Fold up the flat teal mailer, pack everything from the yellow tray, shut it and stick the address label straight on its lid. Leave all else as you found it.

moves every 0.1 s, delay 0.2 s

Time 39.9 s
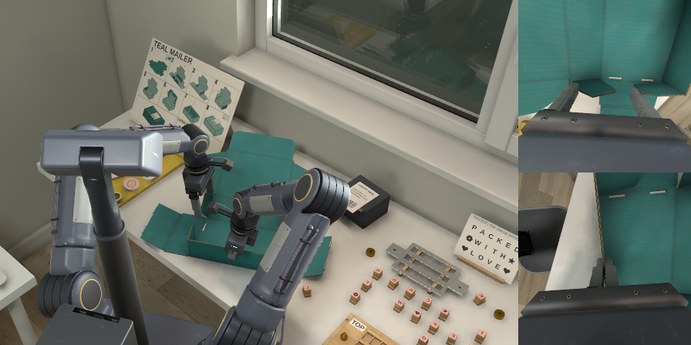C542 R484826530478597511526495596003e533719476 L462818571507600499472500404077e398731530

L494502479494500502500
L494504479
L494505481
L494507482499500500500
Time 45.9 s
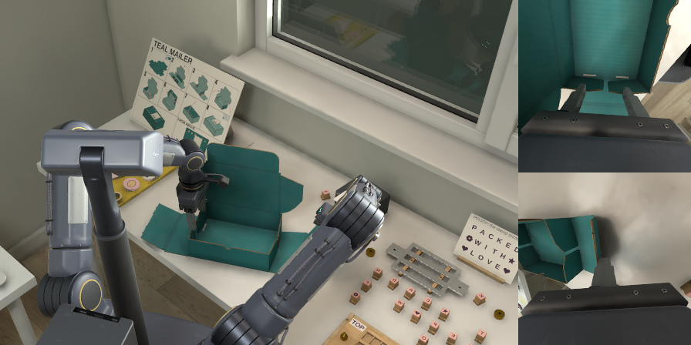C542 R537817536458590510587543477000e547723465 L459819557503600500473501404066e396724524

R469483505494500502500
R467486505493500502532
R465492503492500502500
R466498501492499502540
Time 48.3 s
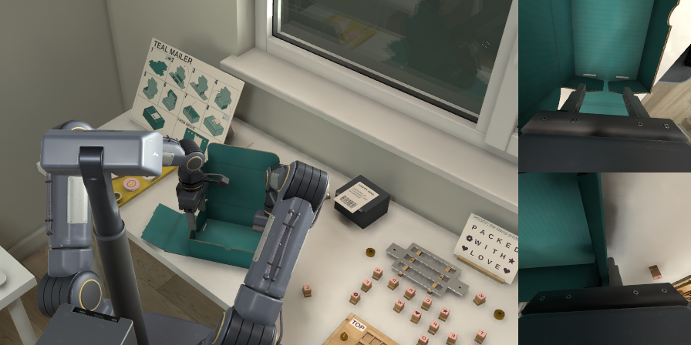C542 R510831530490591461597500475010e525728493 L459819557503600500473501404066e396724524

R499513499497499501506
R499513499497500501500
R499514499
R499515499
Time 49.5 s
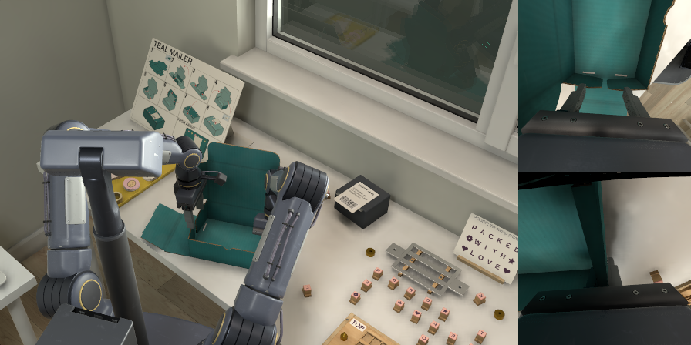C542 R510834530491592461597500475009e525730494 L455814557507600496485497401066e391722521

L464499505486448495460
L463502506486447495462
L463502507486448495466
L460507509486449494500
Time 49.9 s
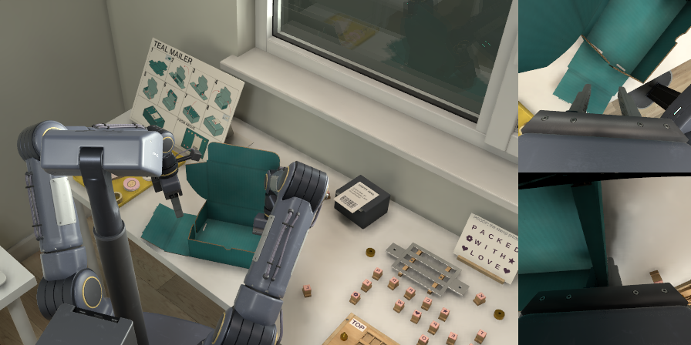C542 R510834530491592461597500475009e525730494 L442812559519597488545481413033e380719516

L457514512487453494489
L458524514490467494500
L462531513494483494500
L472529511498494496500
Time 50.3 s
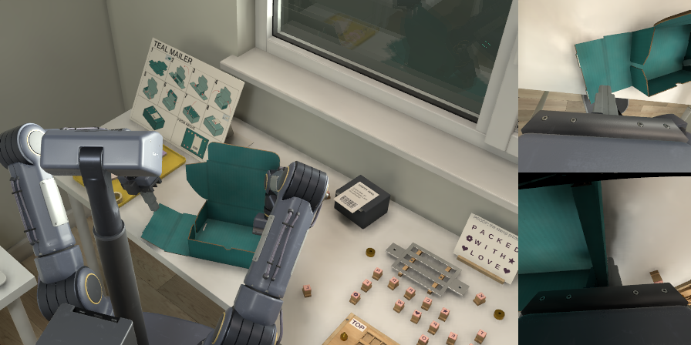C542 R510834530491592461597500475009e525730494 L422818565538592490588461472000e371720513

L481521507499499498500
L491511503500501499500
hold
hold
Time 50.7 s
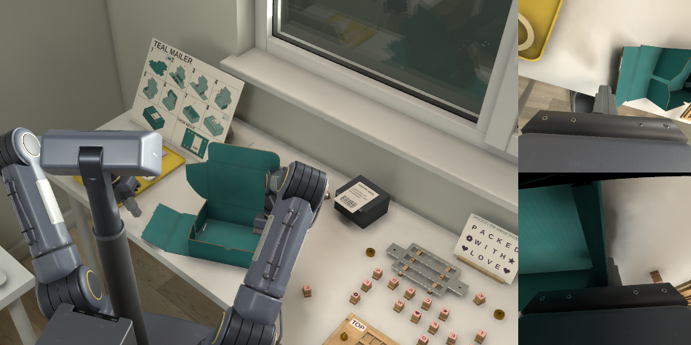C542 R510834530491592461597500475009e525730494 L413827568542590489587456478000e366726517

R499503497497500501500
L501500500
L504506499
L509512498500501500500
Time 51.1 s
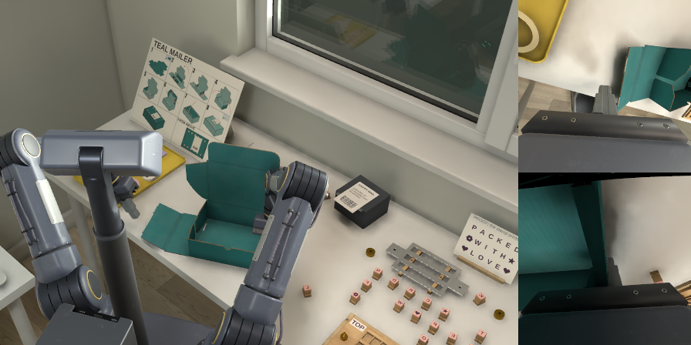C542 R510834530491592461597500475009e525730494 L413828568542590489587456477000e366726517

L513517497
L515516497500501500500
L516508495
L515498495
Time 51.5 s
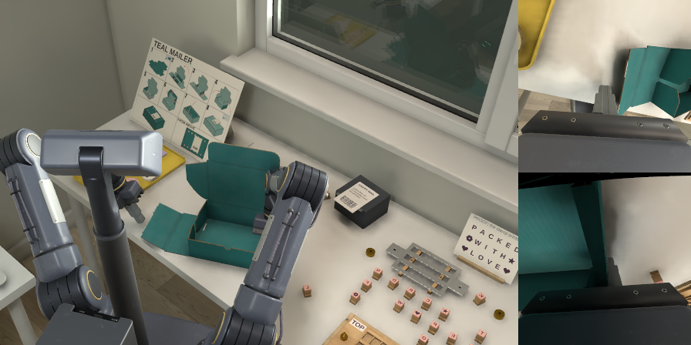C542 R510834530491592461597500475009e525730494 L418834567542590488587456477000e367729521

L513489496
L511484496
L512480496
L514479495
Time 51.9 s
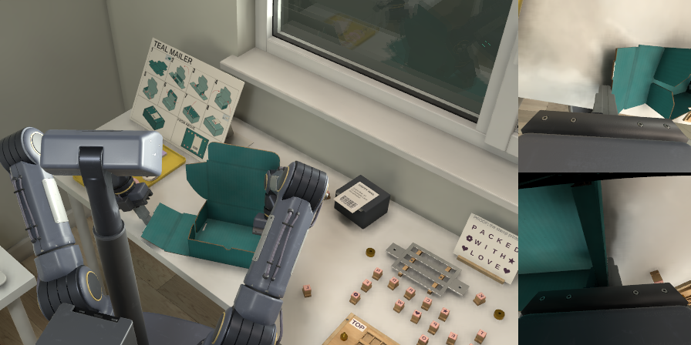C542 R510834530491592461597500475009e525730494 L424831566542590489587456476000e370727520

L515478495
L516477494
L519476494
L521477493499500500510
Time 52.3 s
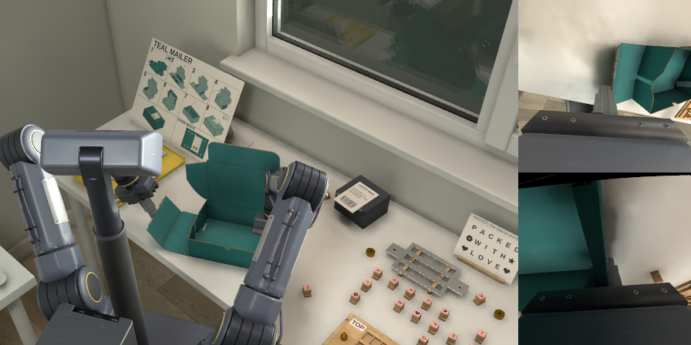C542 R510834530491592462597499475009e525730494 L430822564542590489587456476000e373722517

L525477492497500501509
L527478491496500501520
L529482489495500501500
L530486487493500501528
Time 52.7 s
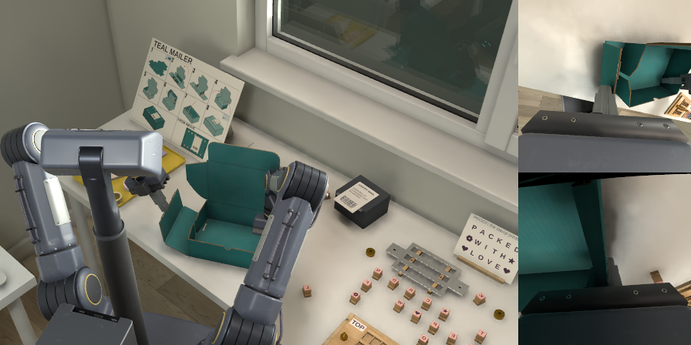C542 R510834530491592462597500475009e525729494 L440812561541590485587457478010e377719515

L531492485492500502500
L531498484492501503534
L528505483492501503500e517509514
L523511483493500503516e515510514
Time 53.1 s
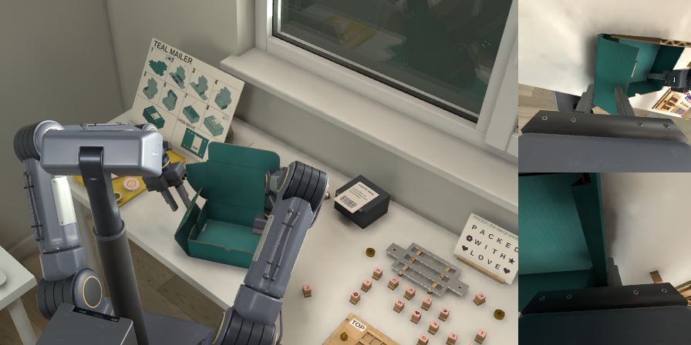C542 R510834530491592462597499475009e525729494 L452808556538589476589457482049e385719518

L515516484493500503500
L509519485493500503500
L504521487493500503500
L502522487494501503493
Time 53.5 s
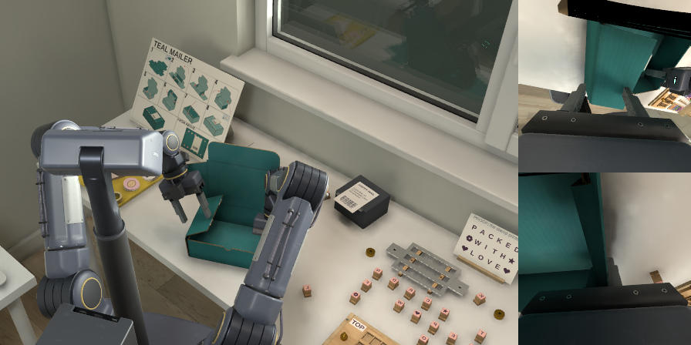C542 R510834530491592462597499475009e525729494 L460815549534588466591460487066e390723523

L501522487495502505500
L499520488496503508476
L495518491498504513500
L492517494499506516460
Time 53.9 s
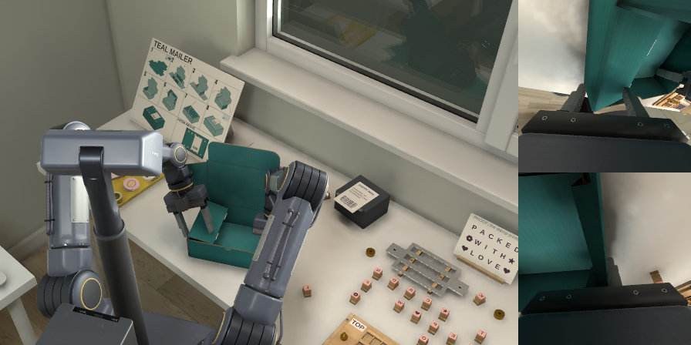C542 R510834530491592462597499475009e525729494 L461823544527587458593465488066e395728527

L492514497501507516469
L492511500503507516490
L493509500504507515490
L492509501504506513490
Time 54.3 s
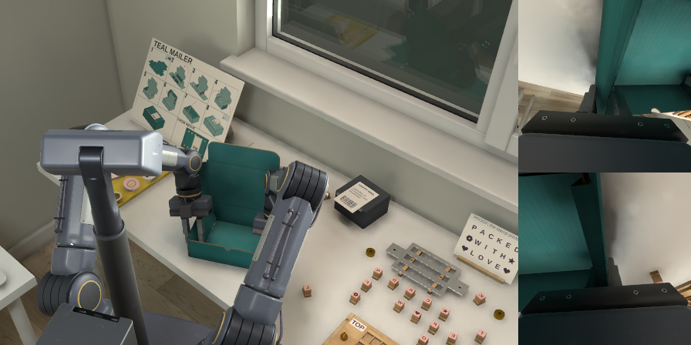C542 R510834530491592462597499475009e525729494 L457829543502591458597488479025e406729528

L492506502502503508484
L495504501
L496504500
L499506500
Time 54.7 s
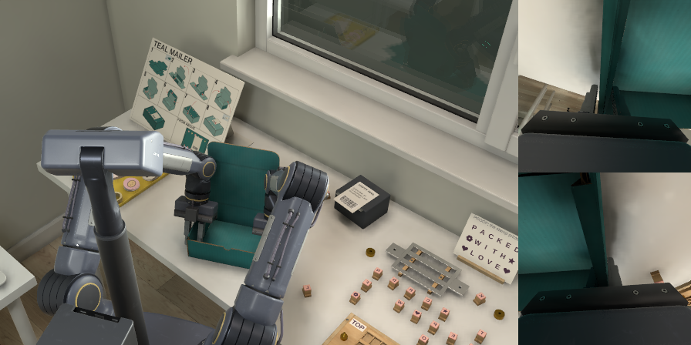C542 R509834530490592462597500475009e525729494 L455832544489591460597500474012e412731528

L500509499499500500500
L500511499498501501500
L500512499497501501500
L501513499496500501497
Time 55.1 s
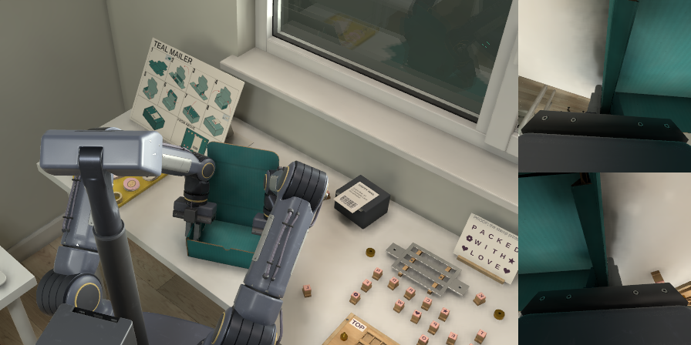C542 R509834530490592462597500475009e525730494 L455833544489591459596500474010e413732529

L501514499
L501515499496500501506
hold
hold
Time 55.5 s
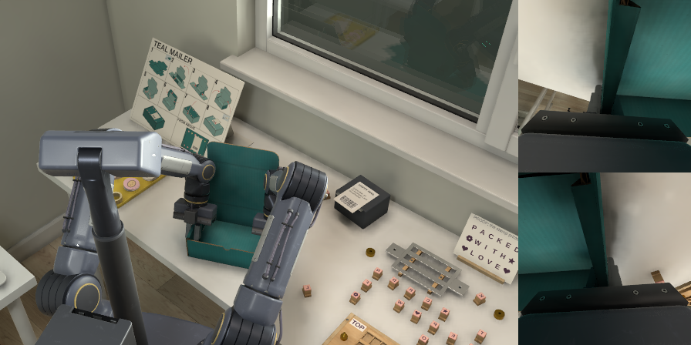C542 R509834530490592462597500475009e525730494 L455834544489591461596500474009e413732529

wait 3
R500500498497501501500 L500505498497500501500
R500497499498502500515 L500499499499500500515
L500497499499500500500
R500497499
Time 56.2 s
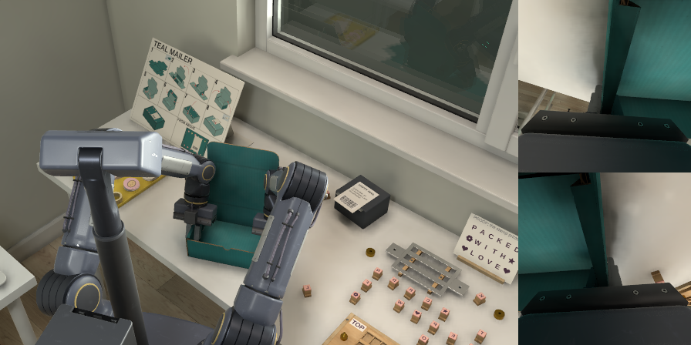C542 R510834530490592462597500474010e525729494 L455834545489592462596500474010e413732529

hold
L499500498499500500500
hold
R499498498500500501504 L499498499500500500504
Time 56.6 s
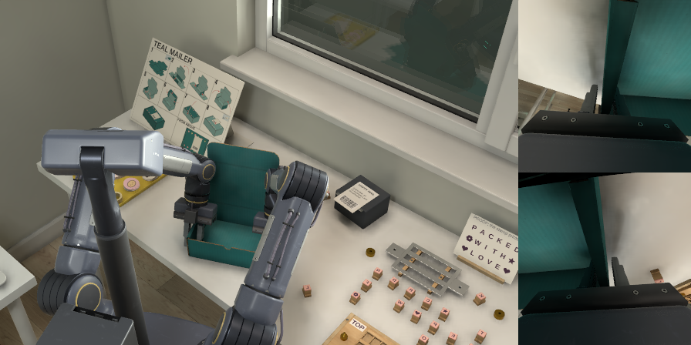C542 R510834530490591461596499474024e525729494 L455834544489592461596500474024e413731529

R499490496 L500491498
R500480494502500500504 L500480498501500500504
R501470499509500497500e502477475 L500469502509500497500
R504463504516499495500 L498463507517500495507
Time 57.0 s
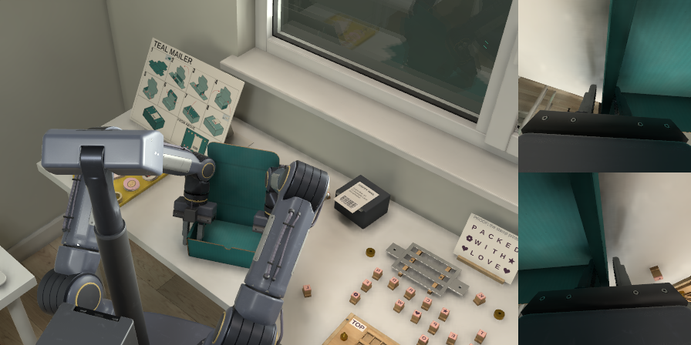C542 R510829529489592462596500474032e525726491 L455830544489592462596500474032e412729527

R510457506521491496500 L491460513522497495500
R515458504520481498500 L481464517522492496510
R519467501513470500500 L464476523518485498500
R521477498507463500500 L448489528513478499509
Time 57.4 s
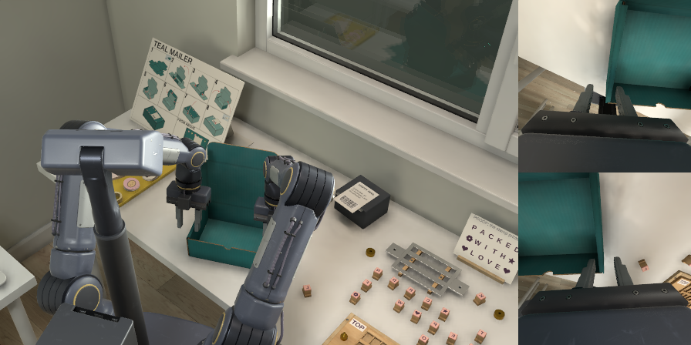C542 R514813531497599487599501487032e526713473 L451814549496599489598501479050e402714513

R521483498504460501500 L440498534509474500500
R521484496502460501497 L440502537506474501507
R521484496502460501500 L443506539504475502500
R521484496502460501500 L445508540503476502508
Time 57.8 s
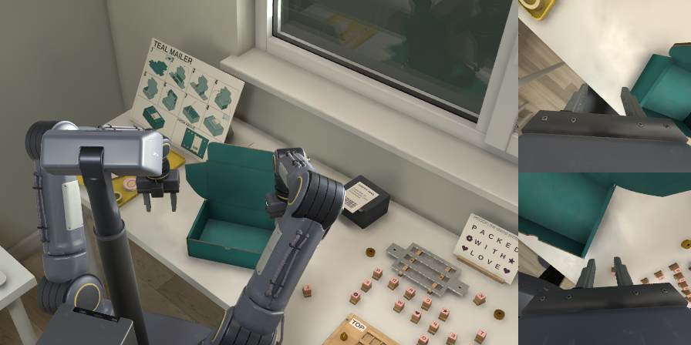C542 R523804530501600494591502542032e530711464 L428812563498600503599502514066e392710507

R521484496502460501500 L445509542503475501500
R520484496503461502497 L445509541503476501508e491516520
R518486496503465502500 L447509540503476501500e491519522
R515488496502470501500 L446509541503476502508e493521525
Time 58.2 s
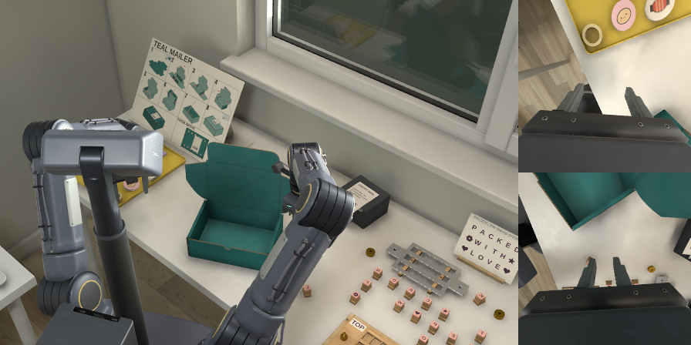C542 R533797529500600499547501588026e533710457 L401816583494600505585502552082e388715514

R509493498501482500500 L446509542503476502500
R503497499 L445509541503476501508
R500500499500499500500 L447509540503476501500
L450508537503477501503
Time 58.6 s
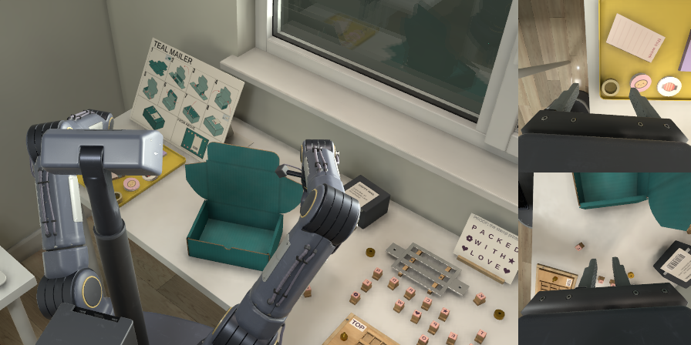C542 R536794529500600500527500596026e535710454 L381819598491599506564502576098e385726525

L461506529503482501500
L474503519502489501500
L488501509501495501500
L497500502
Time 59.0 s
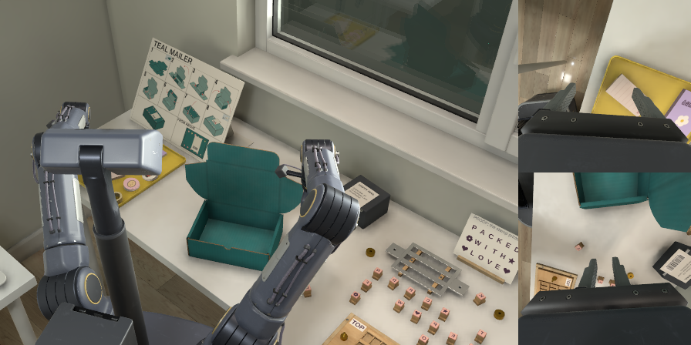C542 R536794529500600500526500596026e535710454 L364822611488599506542500591101e382739534

hold
hold
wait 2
B501502496
B504509484
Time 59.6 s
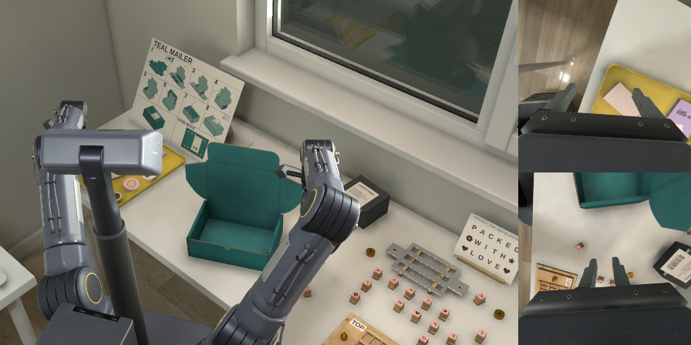C542 R536794529500600500526500596026e535710454 L363823612487599506541500591101e382740535

B508519466
B511529451
R498499500 B514535439
B516538434
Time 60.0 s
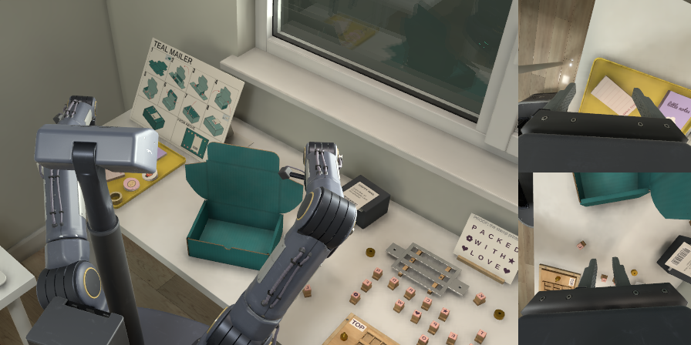C542 R538794524500600500537500593026e530710451 L375822625488599507551500586101e385740544

B516537433
B514534440
B512527451
B508519466
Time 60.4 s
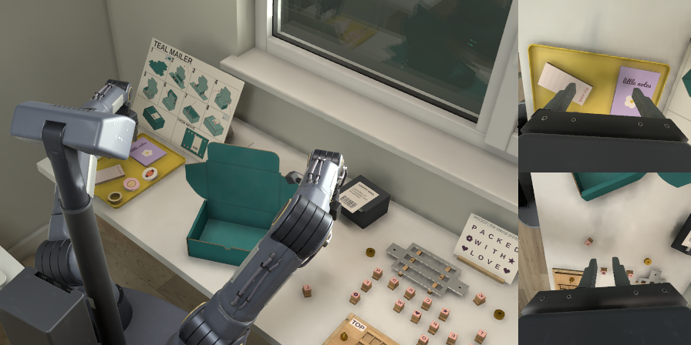C542 R540794516500600500552500585026e519710445 L397823644489599509565500576101e394740564

B504510482
hold
hold
hold
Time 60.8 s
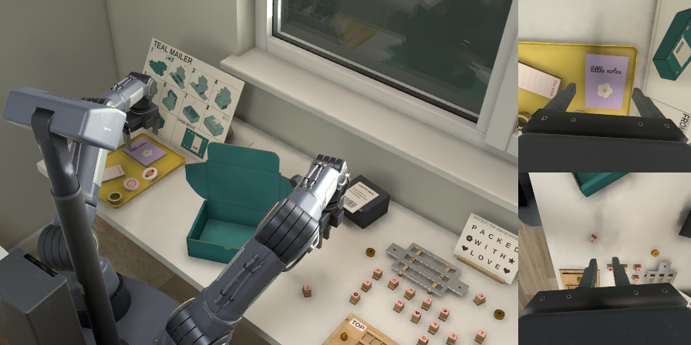C542 R541794513500600500557500582026e515710443 L406823650490599510569500572101e398740570

hold
L500508499
L501517498500499500500
L501523498
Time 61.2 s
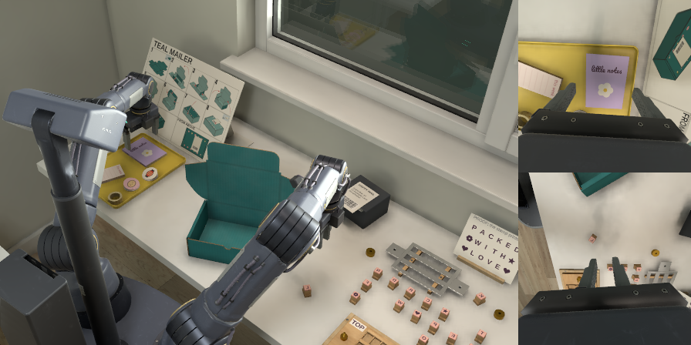C542 R541794513500600500557500582026e515710443 L406824649490599510569500572101e398740570

L501523499500499500500
L500519499
L500515499
L499506499
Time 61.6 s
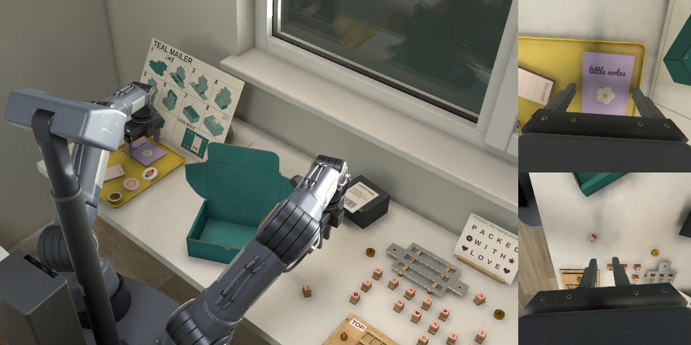C542 R541794513500600500557500582026e515710443 L406833649490599509568500573101e399745573

hold
L500499499
L500499500500500500486
hold
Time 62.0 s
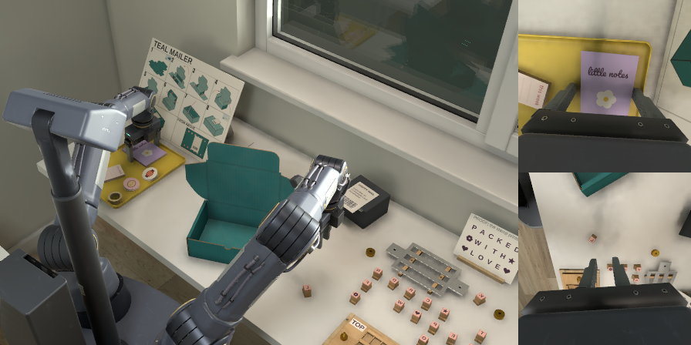C542 R541794513500600500557500582026e515710443 L406835649490599509568500573101e399745573

hold
hold
hold
hold
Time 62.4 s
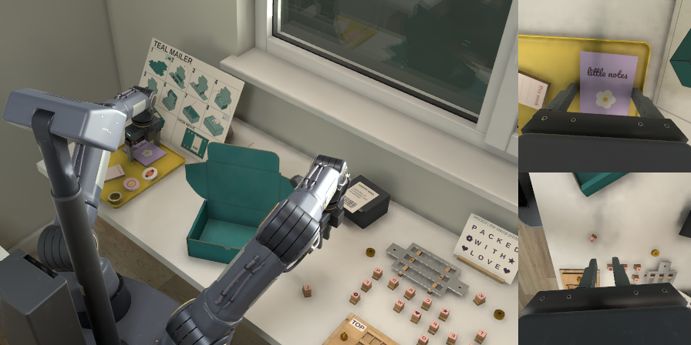C542 R541794513500600500557500582026e515710443 L406835649490599509568500573090e399746573

hold
L500499499500500500496
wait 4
L500499498
hold
hold
hold
L500485499
L501471497500501500500
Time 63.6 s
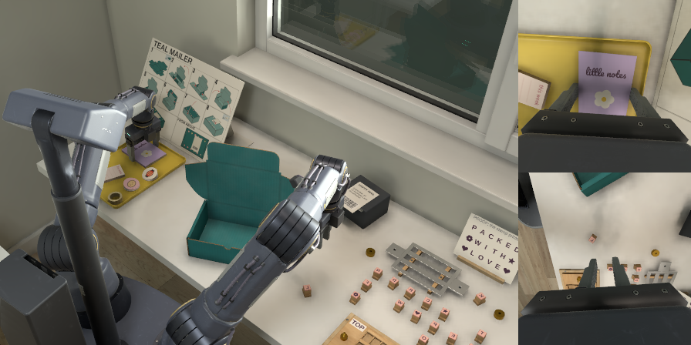C542 R541794513500600500557500582026e515710443 L406835649490599509568500573090e399745573

L503466486501504500500
L506473472500508500500
L511479455500513500500
L515484440500517500500
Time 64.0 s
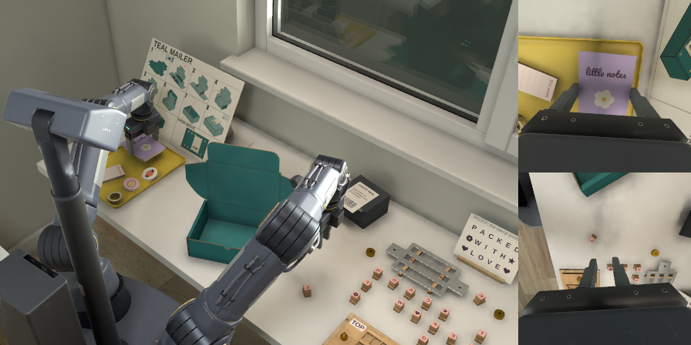C542 R541794513500600500557500582026e515710443 L407825645490599510571500571090e398735567

L516488434500519500500
L516489433499519500500
L516489434499519500500
L516488433499519500500
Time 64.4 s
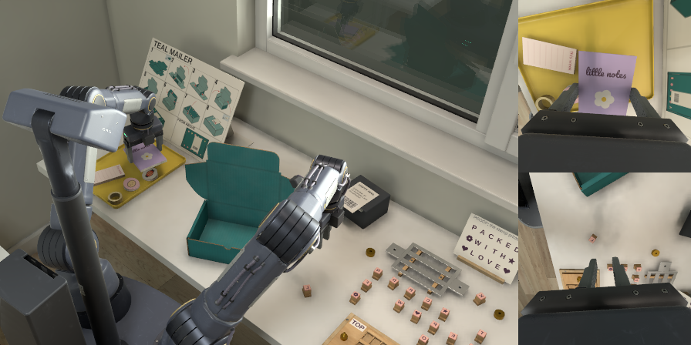C542 R541794513500600500557500582026e515710443 L415818618493599513588500548090e393716550

L516488432499519500500
L516489433499519500500
L516489433499519500500
L518489433499519500500
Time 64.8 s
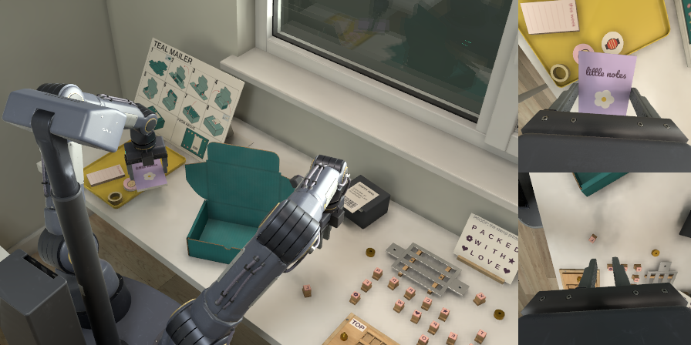C542 R541794513500600500557500582026e515710443 L422814590497599514598500521090e385706534

L525490439499518500500
L535492444499518500500
L549495458500515501500
L560499472500511500500
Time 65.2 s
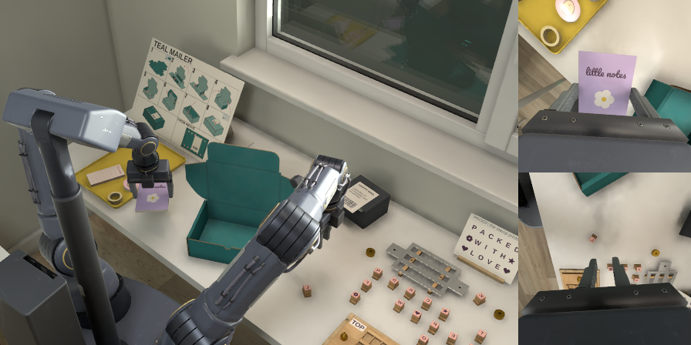C542 R541794513500600500557500582026e515710443 L430810566501599514600500497090e380702524

L568501482499508500500
L568502487499507499500
L563504490500506499500
L556508492500505499500e545514511
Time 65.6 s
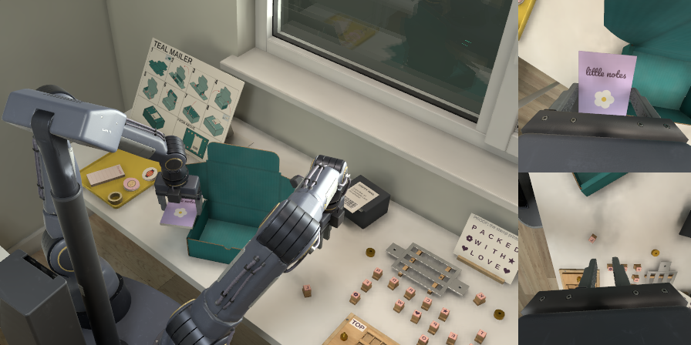C542 R541794513500600500557500582026e515710443 L456810555502599513598501481090e398704529

L538521495500504500500e539516511
L518535498e532515510
L505545499e530516509
L500545500e528517509
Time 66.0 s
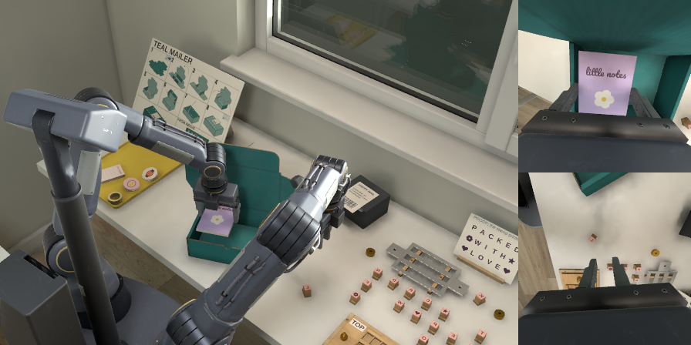C542 R541794513500600500557500582026e515710443 L476817552503599513597501475090e416710533

L499535500500500499500
L499523500
L498510500
hold
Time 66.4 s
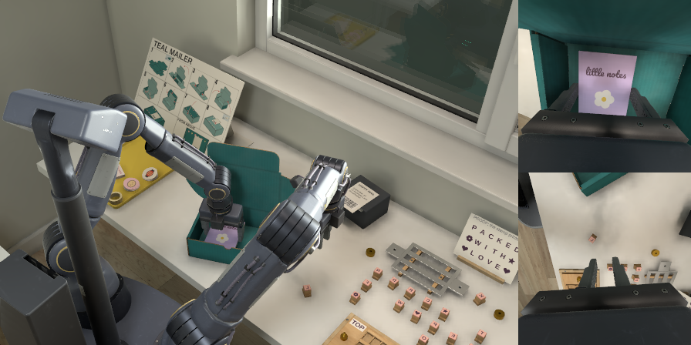C542 R541794513500600500557500582026e515710443 L477833552503599513597500475090e425716536

hold
hold
L500499500500500500510
L500499500500500500508
hold
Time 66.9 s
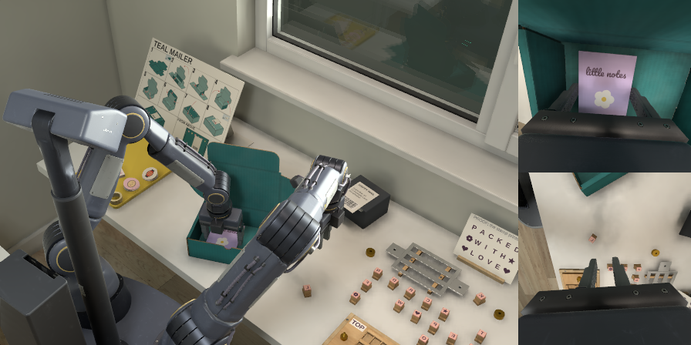C542 R541794513500600500557500582026e515710443 L477835552504599513597500475090e425716536

hold
hold
hold
L499498500
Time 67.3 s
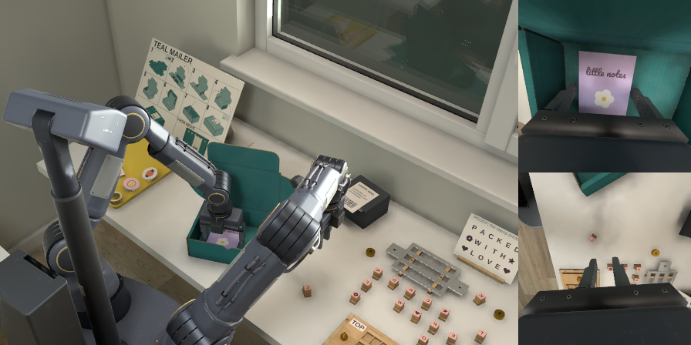C542 R541794513500600500557500582026e515710443 L477835552503599513597500475098e425716536

L499486500
L499472499
L499455499
L496448501500500500497
L486458504500502500500
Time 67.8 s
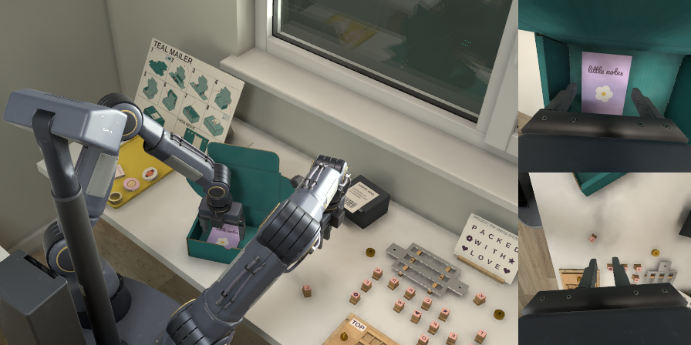C542 R541794513500600500557500582026e515710443 L477824552504599513597500475098e419712534

L473473507500504501494
L455486512499507501500
L443494516499509501490
L437497519499509501500
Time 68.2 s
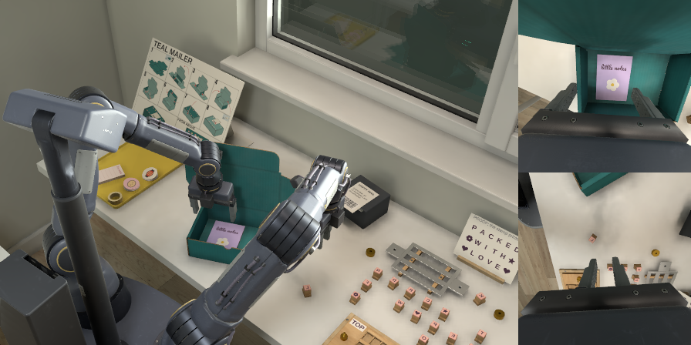C542 R541794513500600500557500582026e515710443 L466811555504599513595500469092e403706532

L438498521498510502497
L441501526498511502500
L444504532498512502497
L447507538499513502500
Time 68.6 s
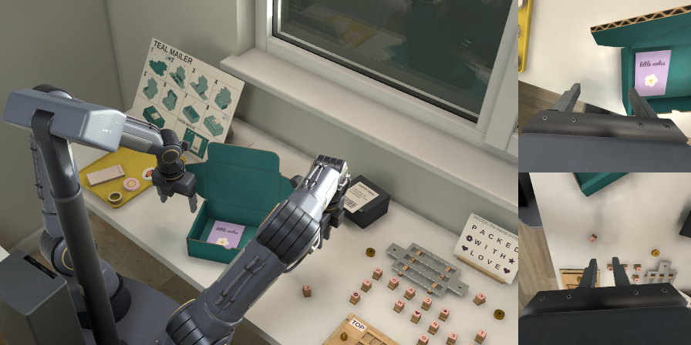C542 R541794513500600500557500582026e515710443 L437811566504600509588501453081e383704530

L451508542499514502497
L454510543498514502500
L455510544498514502497
L455510544499515502500
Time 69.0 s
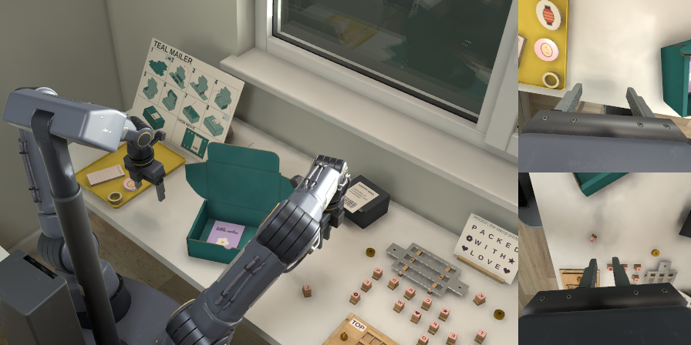C542 R541794513500600500557500582026e515710443 L419814582503600506579501438079e377706533

L456510543499515502497
L455510544499515502500
L455510545498514501500
L456510543499514501500
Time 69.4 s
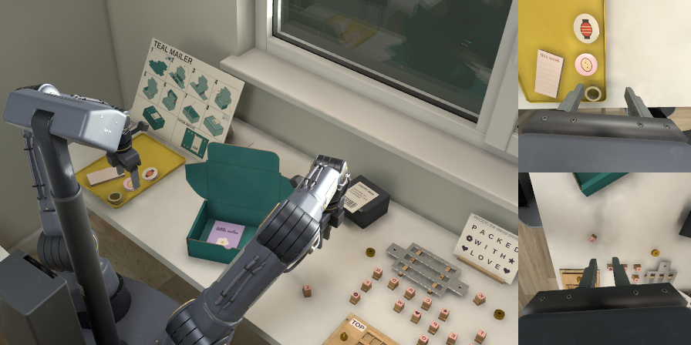C542 R541794513500600500557500582026e515710443 L400819601502600503564501423073e375711542

L457510541499513502497
L468507531499510502500
L479504521500507501500
L491501509
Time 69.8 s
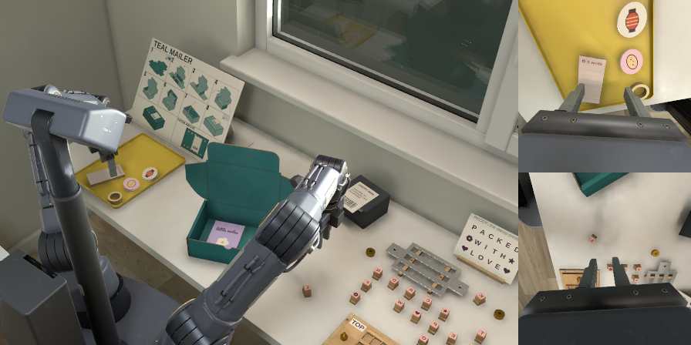C542 R541794513500600500557500582026e515710443 L381823619500600499548499412070e372721553

hold
L500499499500501500500
hold
hold
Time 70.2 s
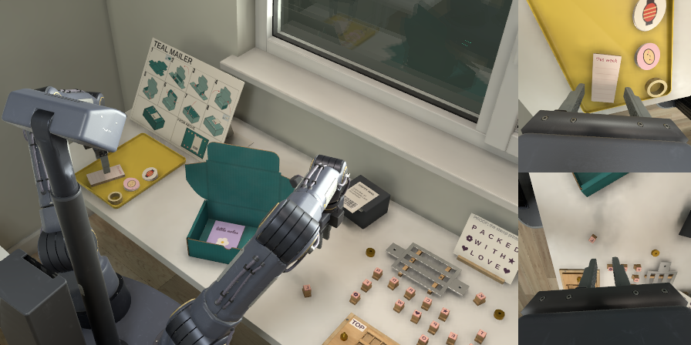C542 R541794513500600500557500582026e515710443 L380824620500600500546500411070e371722555

L500507499
L500516498
L500521498500501501500
L500520499
